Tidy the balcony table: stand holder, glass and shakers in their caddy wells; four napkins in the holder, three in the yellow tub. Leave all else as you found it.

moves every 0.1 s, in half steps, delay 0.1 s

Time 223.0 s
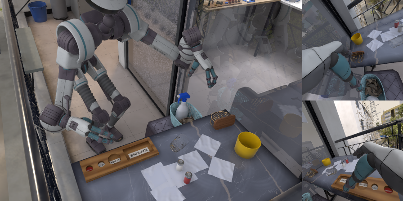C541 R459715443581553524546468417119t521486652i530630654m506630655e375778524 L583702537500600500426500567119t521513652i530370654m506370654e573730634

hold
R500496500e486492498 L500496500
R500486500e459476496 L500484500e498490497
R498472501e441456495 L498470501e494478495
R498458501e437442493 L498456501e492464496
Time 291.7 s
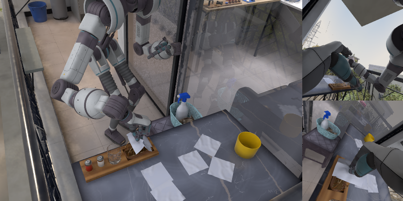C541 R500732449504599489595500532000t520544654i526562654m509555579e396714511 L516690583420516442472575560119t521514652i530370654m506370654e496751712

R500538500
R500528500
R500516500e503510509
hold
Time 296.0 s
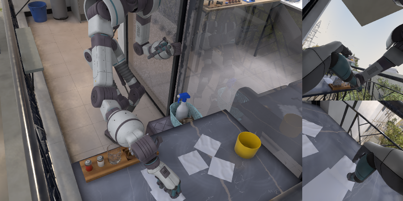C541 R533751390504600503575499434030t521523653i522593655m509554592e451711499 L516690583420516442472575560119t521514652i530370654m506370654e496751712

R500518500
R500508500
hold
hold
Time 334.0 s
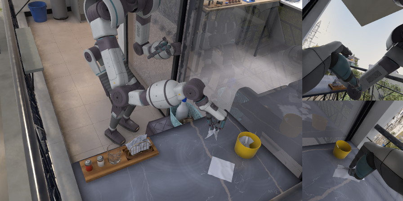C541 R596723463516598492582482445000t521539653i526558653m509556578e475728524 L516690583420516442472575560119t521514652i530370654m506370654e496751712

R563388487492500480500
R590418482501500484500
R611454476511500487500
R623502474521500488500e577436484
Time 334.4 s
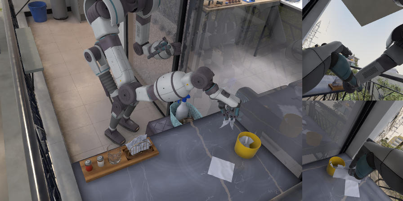C541 R611703460527596489579471445000t521539653i526558653m509556578e486720521 L516690583420516442472575560119t521514652i530370654m506370654e496751712

R618544474527498490500e561440482
R597586475528498491500e534452480
R573610482527500490500e523472493
R548620489522500491500e503488492
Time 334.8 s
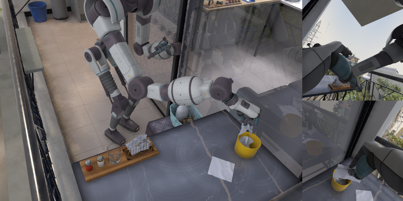C541 R633712456533594506578477442000t521539653i526558653m509556578e500707518 L517690583420516442472575560119t521514652i530370654m506370654e496751712

R530616497515500492500e497500497
R517602499e494510504
R509588503
R507568504501500498500
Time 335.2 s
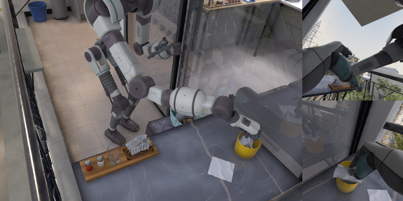C541 R640733456536592515577479440000t521539653i526558653m509556578e501706517 L516690583420516442472575560119t521514652i530370654m506370654e496751712

R505546504
R502522501
hold
hold
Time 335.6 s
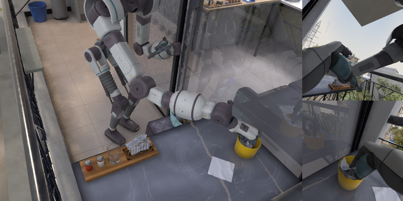C541 R641741456537592515577479440000t521539653i526558653m509556578e501707519 L516690583420516442472575560119t521514652i530370654m506370654e496751712

R498502499
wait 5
Rt501508498i501494498m500500501
Rt500502499i499505501m500499504
R500498500t500491500i496522503m500498509
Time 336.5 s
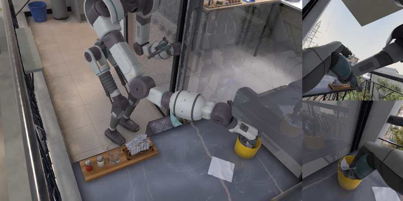C541 R640741456537592515577479440000t521539653i526558653m509556578e501708519 L516690583420516442472575560119t521514652i530370654m506370654e496751712

R498494499t500485500i495531502m500501509
R498484499t500485501i496529500m500500508
R496468499m500500503
R495438496497500501500i499507499m500500502
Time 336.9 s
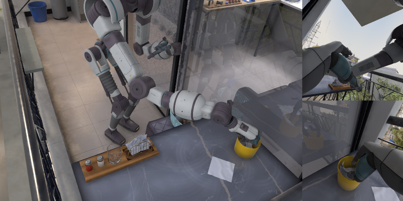C541 R640740456536592515577479440024t521526653i522586655m509556589e501707519 L516690583420516442472575560119t521514652i530370654m506370654e496751712

R484418491493498502500m500500502
R457426471478494503500
R425458447462490506500
R403504430455490508500m500499501
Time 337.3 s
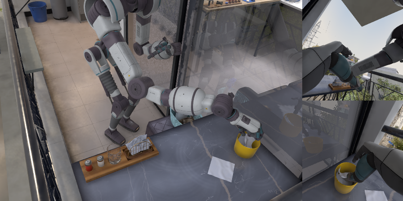C541 R637726454535593509578476442031t521523654i522593655m509555591e498706515 L517690583420516442472575560119t521514652i530370654m506370654e496751712

R400538427460490508500
R404566428469490511500
R412574428480488516500
R425582433501488528500
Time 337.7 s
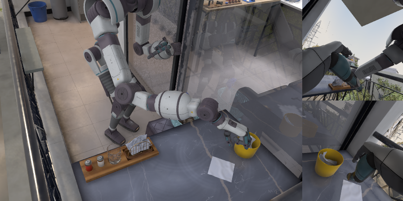C541 R617731438530594485583467456031t521522654i522593655m509554592e480712509 L516690583420516442472575560119t521514652i530370654m506370654e496751712

R441588438521490537500
R463574454534494537500
R481558475534496530500
R494540492521498518500
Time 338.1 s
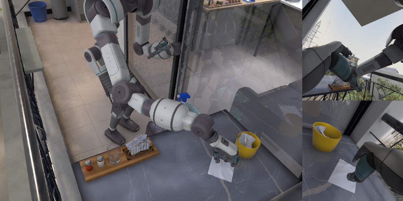C541 R604748427510599495591489460031t521522654i522593655m509554592e481703502 L516690583420516442472575560119t521514652i530370654m506370654e496751712

R497530497
R497518501
hold
hold
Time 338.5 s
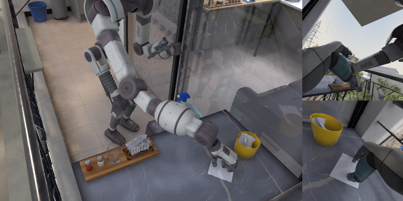C541 R602755426502600505592500461031t521522654i522593655m509554592e488697502 L516690583420516442472575560119t521514652i530370654m506370654e496751712

hold
hold
R500504500t500504500i500497500
R500512500t500506500i500495500
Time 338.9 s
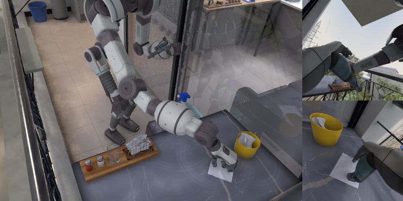C541 R602755426502600505592500461031t521522654i522593655m509554592e488697502 L516690583420516442472575560119t521514652i530370654m506370654e496751712

R500516500t500506500
R500512500t500505500i500495500
Rt500500499i500495500
Rt500499500
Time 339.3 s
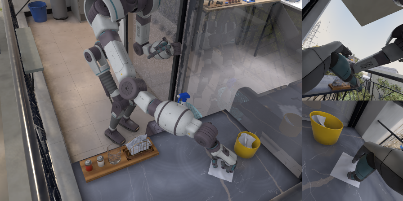C541 R602756426502600505592500461023t521528654i522588655m509554592e489697502 L516690583420516442472575560119t521514652i530370654m506370654e496751712

Ri500495500
R500508500i500495500
R500510500i500495500
Ri501495500
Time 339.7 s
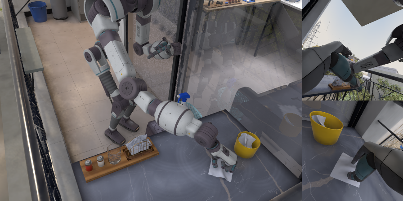C541 R602756426502600505592500461021t521527653i523583655m509554592e489697502 L516690583420516442472575560119t521514652i530370654m506370654e496751712

Ri501494500
Ri501494500
Ri500494500
Ri500494500
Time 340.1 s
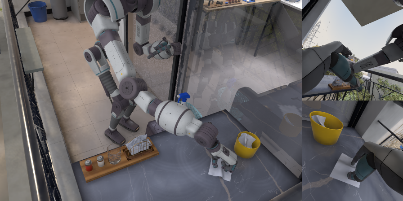C541 R603756426503600505592499461018t521526654i524577655m509554592e489697502 L516690583420516442472575560119t521514652i530370654m506370654e496751712

Ri501494500
Ri501493500
Ri501492500
Ri501492499
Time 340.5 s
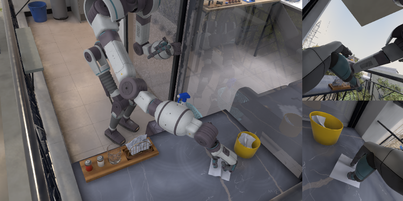C541 R603756426503600505592499461016t521526654i524572656m509554592e489697502 L516690583420516442472575560119t521514652i530370654m506370654e496751712

Ri501491498
Rt501508499
Rt501512499i501493498m500500497
Rt501515498i501492497m500499496
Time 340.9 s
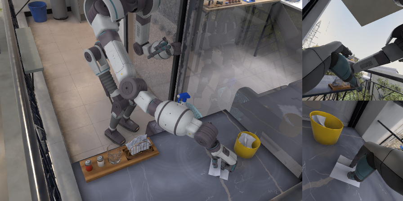C541 R602756426502600505592500461009t521528653i526561654m509554592e489697502 L516690583420516442472575560119t521514652i530370654m506370654e496751712

R500508500500500500500t501512498i502493497m500500496
Rt500509498i501494498m500500496
Rm500500496
Rm500500496
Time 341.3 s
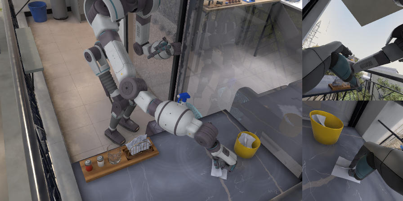C541 R602757426502600505592500461000t522538652i527557653m509554588e489697502 L516690583420516442472575560119t521514652i530370654m506370654e496751712

Rm500500496
R500502500t501509499m500500496
R500488500m500500496
R500464500498500499500m500501497
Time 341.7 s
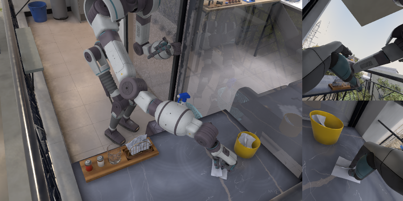C541 R602756426502600505592500461000t522538653i526557653m509554582e489697502 L516690583420516442472575560119t521514652i530370654m506370654e496751712

R502430501497500497500
R503400505492500493500t500509498m500502499
R506378513485502487500
R511370518480502483500
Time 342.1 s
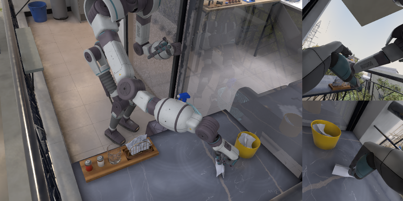C541 R603744426504600502592497460000t521539653i526558653m509555579e485697500 L517690583420516442472575560119t521514652i530370654m506370654e496751712

R518366523479502480500
R526370530482502479500
R537376540486504478500
R554394552494506481500
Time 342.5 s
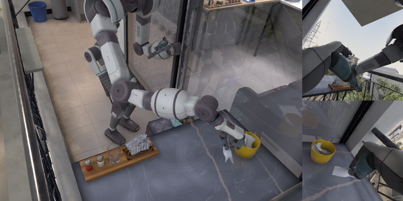C541 R606718430517598488590480460000t521539653i526559653m509556579e478700499 L516690583420516442472575560119t521514652i530370654m506370654e496751712

R577424566506508483500
R591468575519510487500
R595516576529512489500
R585558566534512488500
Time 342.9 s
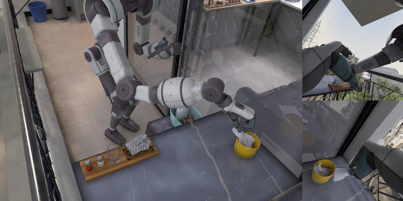C541 R620702442527596489584471455000t521539653i526559653m509556579e487699503 L516690583420516442472575560119t521514652i530370654m506370654e496751712

R569594553535512489500
R551612536531510489500
R533616522524508491500
R521608511515504494500
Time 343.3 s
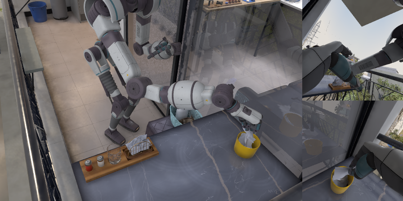C541 R635717454534594509579477442000t521539653i526559653m509556579e498704513 L516690583420516442472575560119t521514652i530370654m506370654e496751712

R513594506
R509576503e501510511
R506558502
R504534501
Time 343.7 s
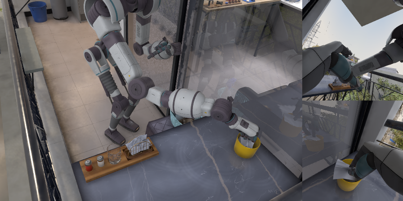C541 R639737456536592515577480440000t521539653i526559653m509556579e499707518 L516690583420516442472575560119t521514652i530370654m506370654e496751712

R503516503
hold
hold
hold
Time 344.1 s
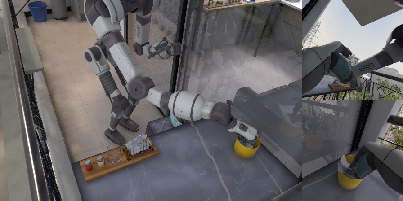C541 R640741457536592515577479440000t521539653i526559653m509556579e500708518 L516690583420516442472575560119t521514652i530370654m506370654e496751712

R498498499t501508498
Rt501502499i500502501m500499502
R500496500t500490500i497523504m500500507
R500496500t500480500i495539503m500497511
R500484500t500480500i496533500m500499510
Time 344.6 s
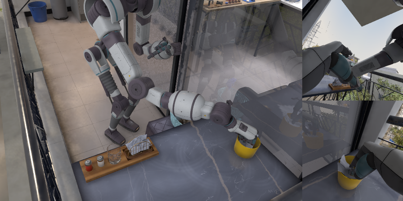C541 R639741457536592515577479440001t522538653i525564655m509555582e499708518 L516690583420516442472575560119t521514652i530370654m506370654e496751712

R496472499t500487500m500500507
R492442497500502500500i499506498m500500503
R480422496498502499500m500500502
R447412489494506500500i500501500
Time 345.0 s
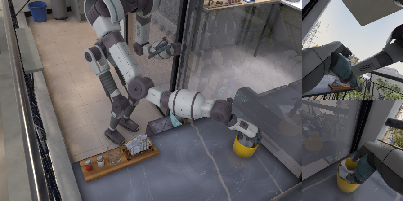C541 R639735456536592515577479439037t521518653i521597655m509554592e499707517 L517690583420516442472575560119t521514652i530370654m506370654e496751712

R411422483489510501500
R389428480487514502500
R385428478487514502500
R387430479487514502500
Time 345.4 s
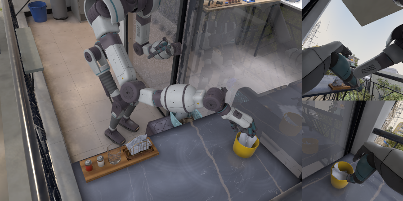C541 R624719453537593506573475436038t521517653i521598655m509554593e487712513 L516690583420516442472575560119t521514652i530370654m506370654e496751712

R387432479487514502500
R385434478487514502500
R383434478487514502500
R383434478487514502500
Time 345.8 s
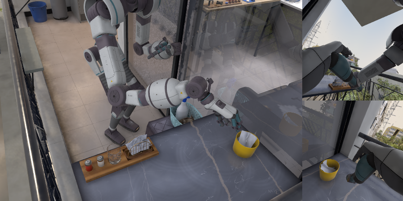C541 R602705449537593493566469432038t521517653i521598655m509554593e470716509 L517690583420516442472575560119t521514652i530370654m506370654e496751712

R385434478487514502500
R385434478487514502500
R385436478487516502500
R383436478487516502500
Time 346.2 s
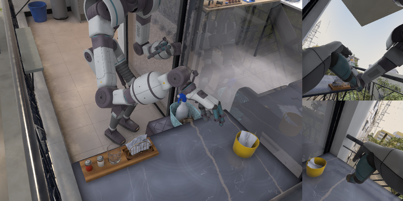C541 R578691444536591480559462429038t521517653i521598655m509554593e454717505 L516690583420516442472575560119t521514652i530370654m506370654e496751712

R383434478487514502500
R384434476487514502500e421478478
R386436477487514502500
R386434477487516502500
